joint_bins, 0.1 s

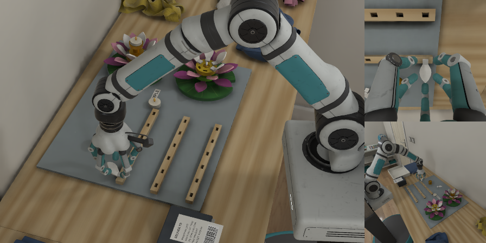R joints 5 35 99 0 45 -25, 610 -46 67, 0 0 -100, 94 34 0, 53, tips 0 -40 147, 39 -12 147, 15 21 147, -22 30 147, -25 -8 147. Torso joints 622. Base. Camera 429 962 1246, 0 -71 -71, -100 -3 3

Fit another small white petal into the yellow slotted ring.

128 129 128 128 126 128 86 128 128 128 128 128 128 128 128 128 128 128 128 128 128 128 128 128 128 128
